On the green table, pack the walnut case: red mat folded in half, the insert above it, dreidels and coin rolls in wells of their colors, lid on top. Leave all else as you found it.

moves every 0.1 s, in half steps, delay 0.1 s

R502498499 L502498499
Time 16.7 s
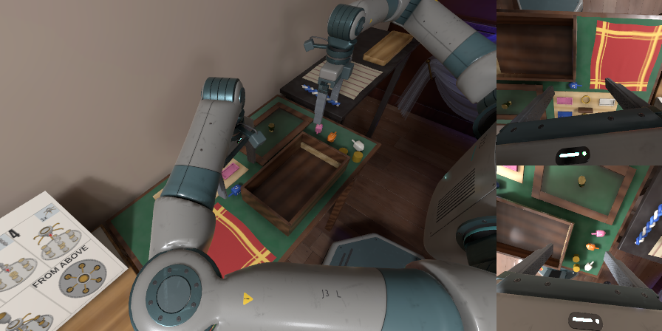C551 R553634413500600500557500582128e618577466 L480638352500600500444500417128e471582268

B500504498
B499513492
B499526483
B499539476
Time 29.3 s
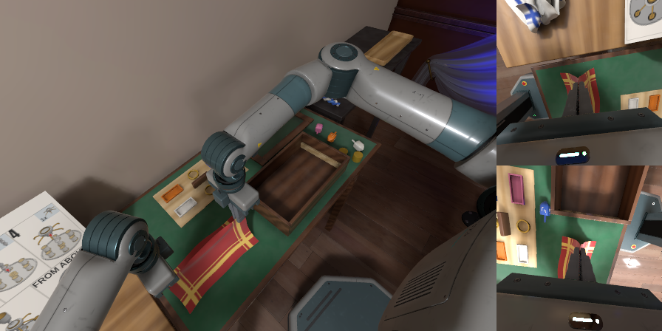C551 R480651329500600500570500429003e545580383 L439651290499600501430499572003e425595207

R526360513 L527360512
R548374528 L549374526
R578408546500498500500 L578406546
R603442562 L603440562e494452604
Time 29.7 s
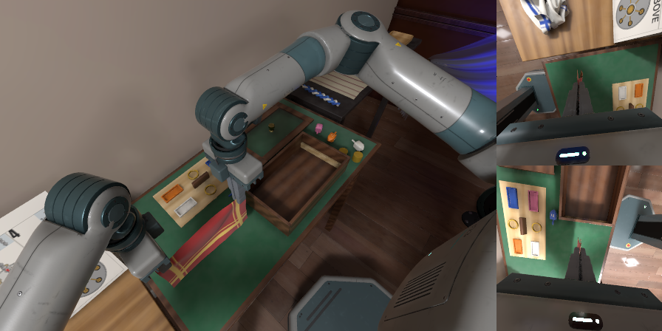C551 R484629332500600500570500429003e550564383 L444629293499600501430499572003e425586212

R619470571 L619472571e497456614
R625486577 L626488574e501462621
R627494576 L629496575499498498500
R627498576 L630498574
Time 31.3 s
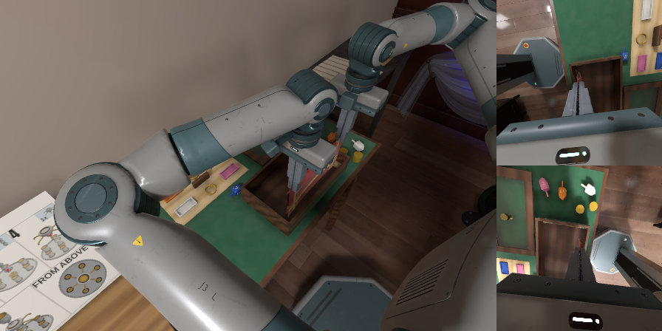C551 R557633377500600500571500430003e631573413 L518633338499600500429499570003e446570292

R503550498 L503552498
L503526496
hold
R501500497
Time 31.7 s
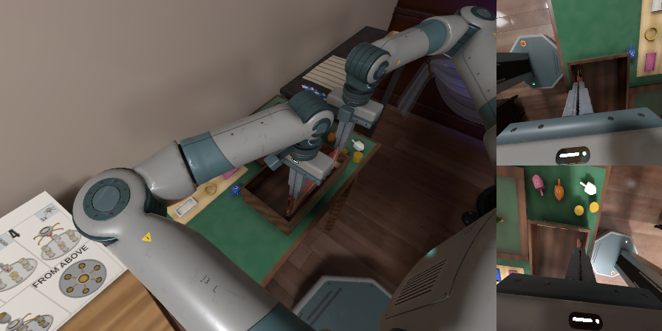C551 R558641378501600500571499430003e634579414 L519641338499600500429499570003e446576295

hold
hold
hold
hold
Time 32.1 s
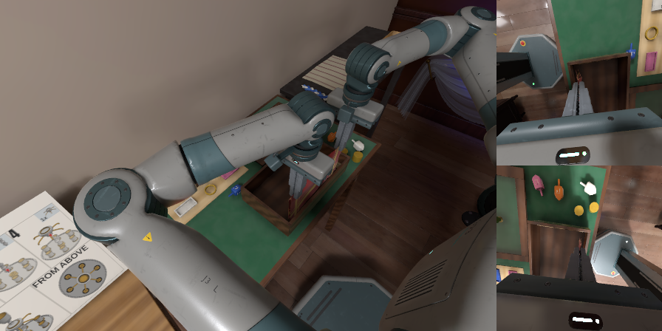C551 R558641378500600500571500430003e634579414 L519641338499600500429499571003e446577295

R497498495 L495498496
L495500496
Le497496495
hold
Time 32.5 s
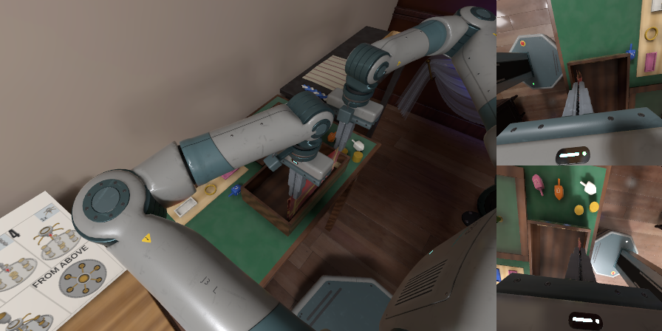C551 R557641378500600500571500430003e633579414 L518642338499600500429499570003e446577295

R498498497
hold
hold
hold
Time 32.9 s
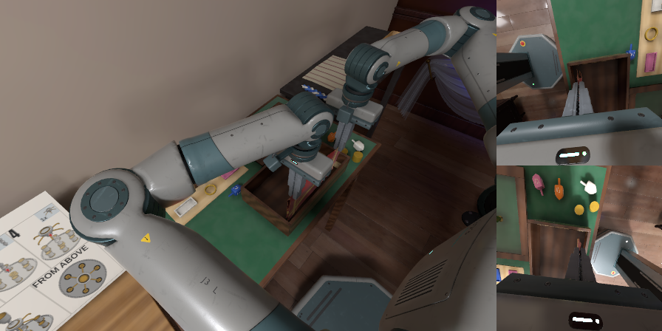C551 R557641377500600500571500430003e633579414 L518642338499600500429499570003e446576294

hold
R501498497
hold
hold
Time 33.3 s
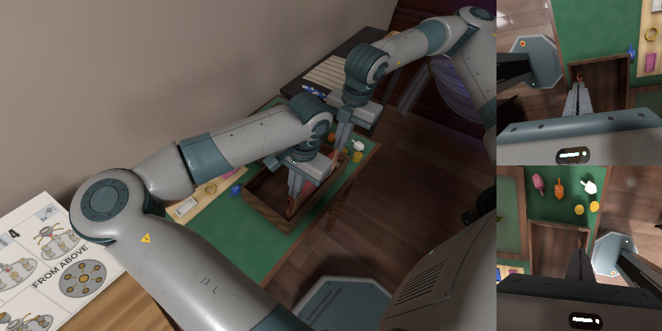C551 R557642377500600500571500430003e633579414 L518642338499600500429499570003e446576294

hold
hold
hold
hold
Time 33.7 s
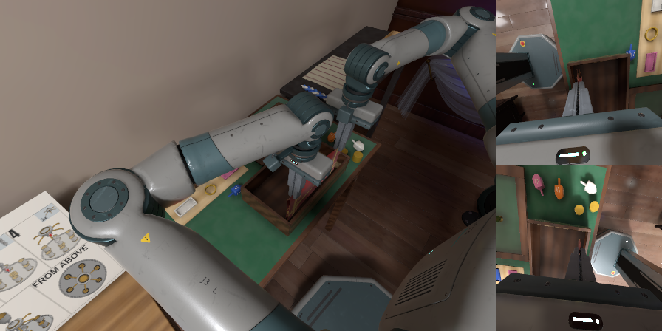C551 R557642377500600500571500430003e633579414 L518642338499600500429499570003e446576294

hold
R496520500 L496518500
R488540507 L488540507
R473558522 L473558522
R459564537 L459564537
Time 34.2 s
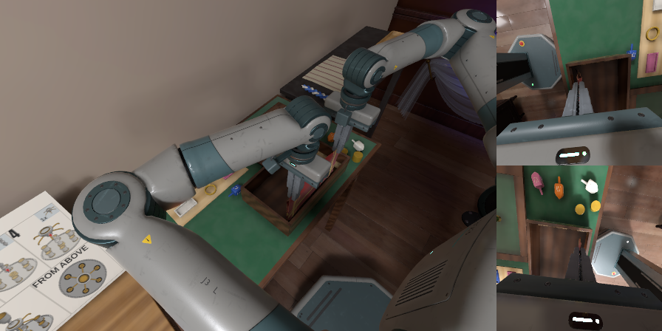C551 R556645378500600500571500430003e632580414 L517645339499600500429499571003e445578294

R449566549e467538507 L448566547
R446564551e464536506 L444566552
R446564551e469534506 L446566551
R449564549e468536504 L448566547
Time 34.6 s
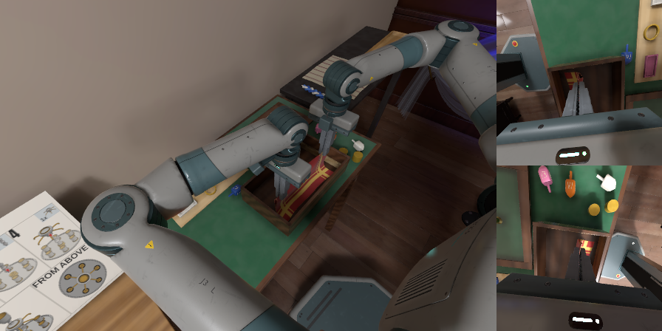C551 R548656386501600499571499430003e628586416 L509656346500600500429500570003e443586294

R454564544e470536503 L453564542
R458564539e467534502 L456564540
R464558534 L464558534
R472552527 L470552528
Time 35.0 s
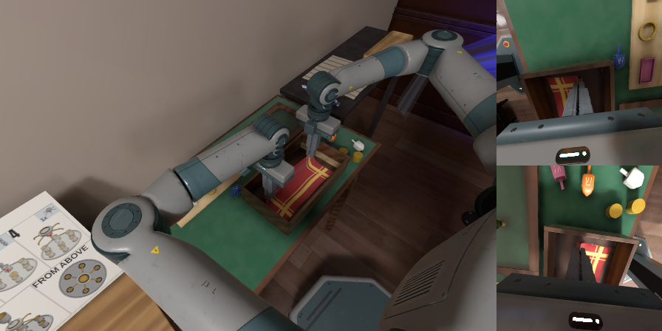C551 R541667393501600499571499430003e622592416 L502667354500600500429500570003e443593293

R482536517 L481536515
hold
R497504502
L499500498
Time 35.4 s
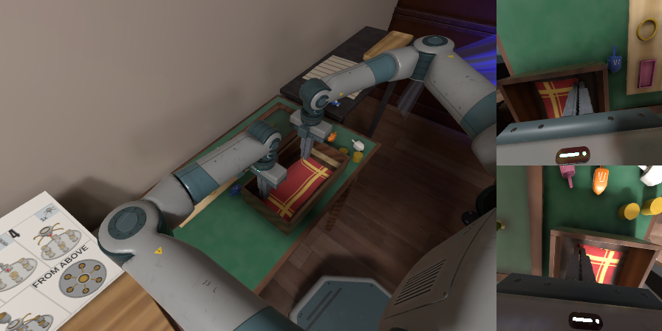C551 R538673396501600500571499430003e619595416 L499673357500600500429500571003e443598293

hold
hold
R499498498500500500525 L499500498500500500527
hold
hold
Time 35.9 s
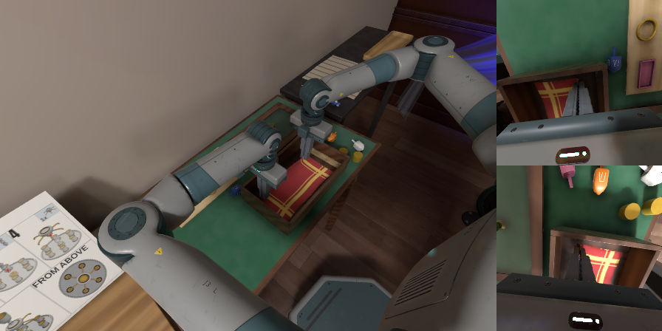C551 R538673396500600500571500430010e620596416 L498673357500600500429499571005e443598293

hold
R501486497 L501484497
R503466498 L503462496
R509436504 L498432497
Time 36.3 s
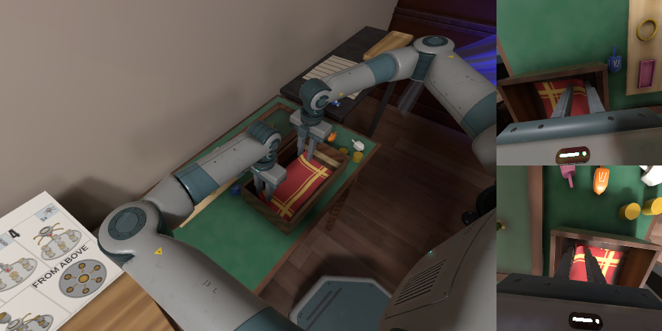C551 R538672396500600500571499430028e619595416 L498673357500600500429500571030e443598293

R520406512 L493402499
R540394523 L470394508e497436490
R563396538 L434408521
R586416553 L400438530
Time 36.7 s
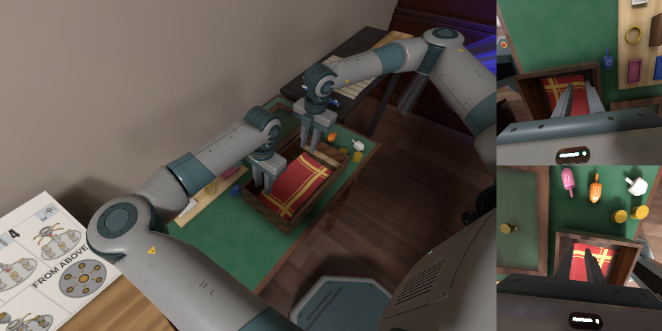C551 R540660398500600500571500430028e623590416 L497660357499600501429499571030e442590292

R600442565500500500500 L377468538
R611464571e616494482 L368486543
R617480575e615502477 L364496544
R617486575e611502473 L364502544
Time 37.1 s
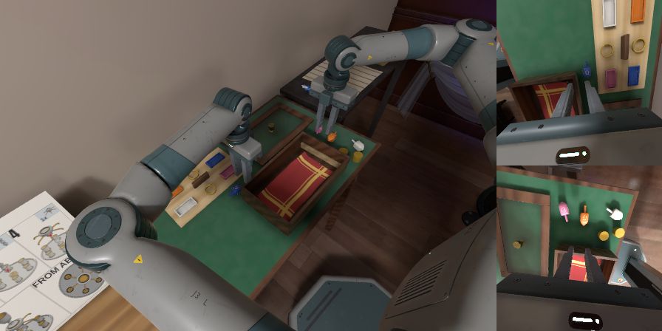C551 R555649408500600500571500430028e640586414 L480652363500600500429500571030e440586288

R616490573 L363508542
R603492566 L366520543501500502500
R585494554 L371534540
R557494537 L393546534e514524524
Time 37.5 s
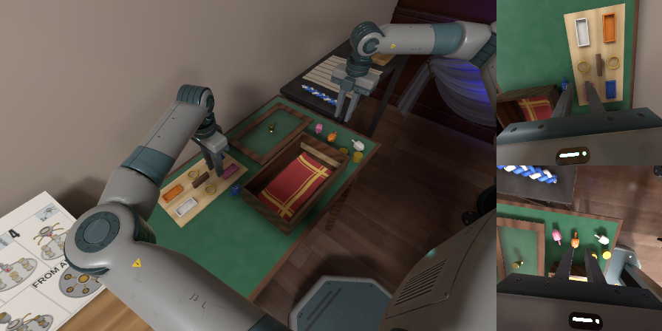C551 R574648420499600499571500430028e658587409 L458653371500600500429501571030e439588287

R533496518 L426554523
L457546513
L480530504
hold
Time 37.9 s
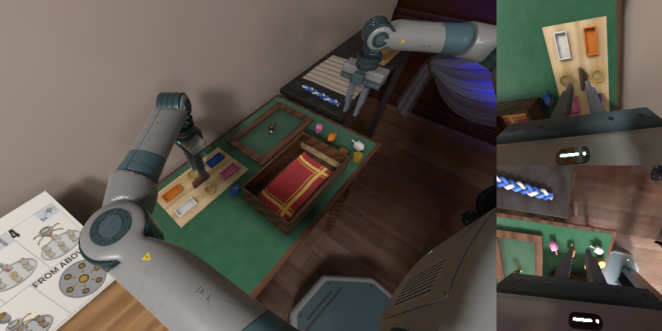C551 R581647425500600500571500430028e664588407 L444661375501600499429501571030e441592290

hold
R499498498
hold
L501500497
L501510497
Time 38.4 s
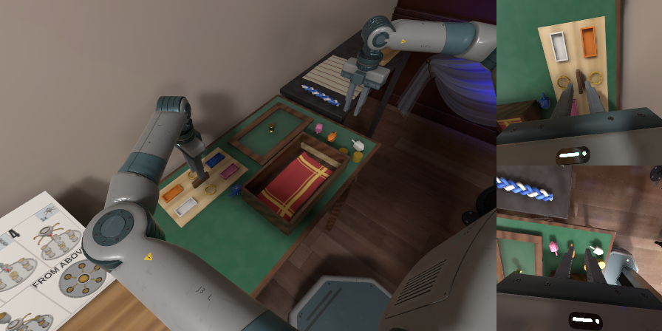C551 R581647425500600500571500430028e664588407 L443663376500600500429500571030e441593290

L501524497
L501540497
L501548497
L499546498
